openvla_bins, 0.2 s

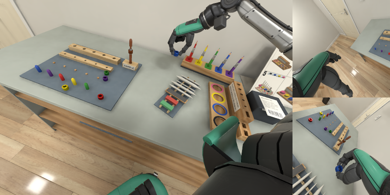R 135 -201 504, -8 54 84, -93 -34 13, 15, tips 14 32 124, 24 62 125, 6 61 125, -10 43 56, -22 42 51. L -438 -160 -44, -12 64 76, 75 56 -35, 96, tips 15 12 123, 21 -106 124, 4 -106 125, -13 -107 122, -28 -104 102. Base. Head -32 39. Camera 1206, 12 -64 -76

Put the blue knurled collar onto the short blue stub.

165 122 135 127 131 132 1 128 128 128 128 128 128 128 128 128 128 128 128 128 128 128 128 128 128 128 128 128 255 128 128 128 128 128 128 128 128 128 128 128 128 128 128 128 128 128 128 128 128
